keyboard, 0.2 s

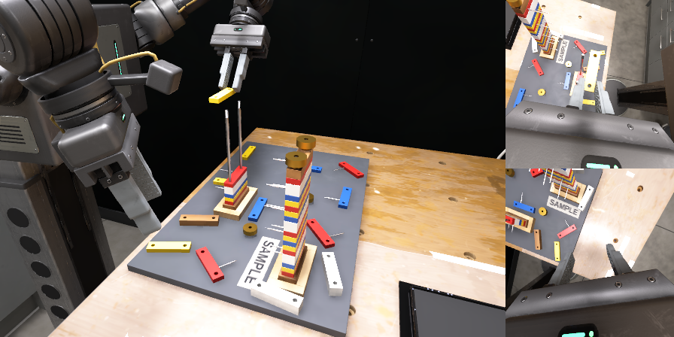R -124 218 314, 29 95 7, 24 0 -97, 60. L -47 161 654, -22 78 -59, -94 0 35, 19. Base. Camera 436, 0 48 88, 100 1 0

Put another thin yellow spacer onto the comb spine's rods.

L> d9 f2 s7 x10
